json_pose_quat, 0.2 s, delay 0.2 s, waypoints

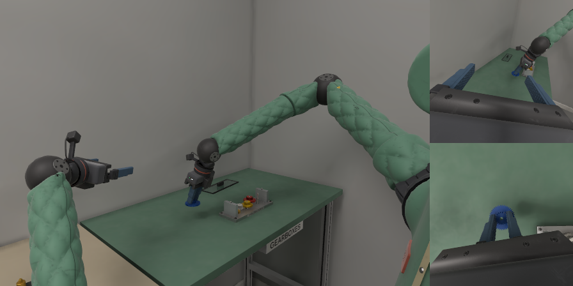R 790 -366 92, 37 -6 -93, -17 -99 0, 23. L 880 -59 284, 10 -98 -15, -99 -8 -12, 110. Base. Camera 271 560 502, 41 -89 -18, -91 -42 -1
{"right": {"position": [0.790, -0.366, 0.092], "rotation": [0.015, 0.978, -0.085, 0.192], "gripper": 0.023}, "left": {"position": [0.880, -0.059, 0.284], "rotation": [0.407, 0.533, -0.542, 0.507], "gripper": 0.110}, "base": [0.000, 0.000, 0.000]}

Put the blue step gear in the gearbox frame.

{"right": {"position": [0.760, -0.407, 0.097], "rotation": [0.018, 0.977, -0.091, 0.190], "gripper": 0.000}, "left": {"position": [0.881, -0.059, 0.284]}, "base": [0.000, 0.000, 0.001]}
